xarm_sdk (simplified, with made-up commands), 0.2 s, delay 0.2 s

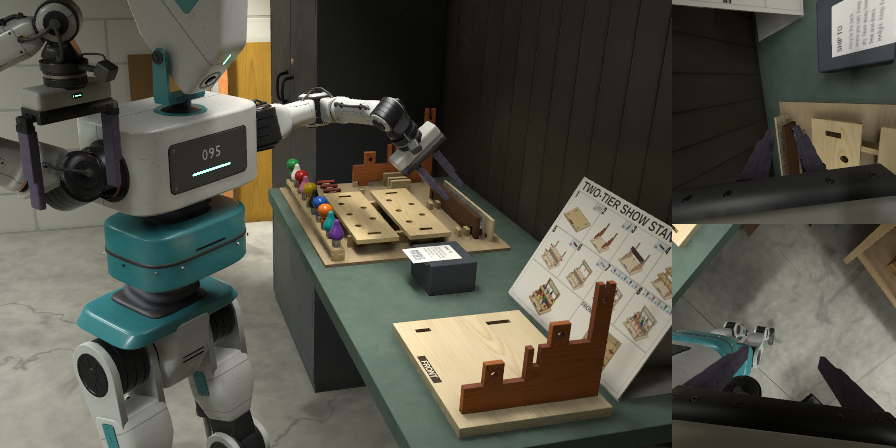R 180 -320 371, 0 0 -100, 0 -100 0, 128. L 352 590 168, 38 55 -74, -42 -61 -67, 36. Base. Camera 1194 -1008 786, -55 75 -37, 80 60 2
right.set_servo_cartesian([179.9, -320.3, 371.0, -180.0, 0.0, -0.1])
right.set_gripper_position(850)
left.set_servo_cartesian([352.2, 589.7, 168.4, -137.9, 0.1, -34.5])
left.set_gripper_position(239)
base.move(0.0, 0.0, 0.0)

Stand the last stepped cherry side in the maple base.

right.set_servo_cartesian([179.7, -320.2, 371.1, -180.0, 0.0, -0.1])
left.set_servo_cartesian([289.4, 626.8, 170.5, -142.5, -7.0, -24.3])
base.move(-0.2, 0.0, 0.0)
